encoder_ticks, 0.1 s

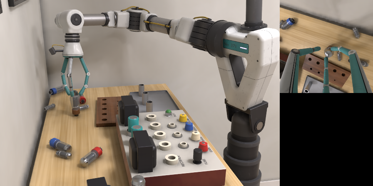R joints 116 79 -106 90 -79 87 -48, 526 -439 108, 10 15 -98, -52 -83 -18, 42, tips 0 -31 199, 23 12 202, -22 12 201. Torso joints 268. Base. Camera 920 809 570, -46 -82 -34, -87 49 -1
3370,2947,847,3069,1150,3036,1505,42,0,-31,199,23,12,202,-22,12,201,268,0,0,2048

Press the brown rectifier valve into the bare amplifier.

3371,2947,847,3068,1150,3036,1505,43,0,-29,199,24,13,200,-23,13,199,268,0,0,2048
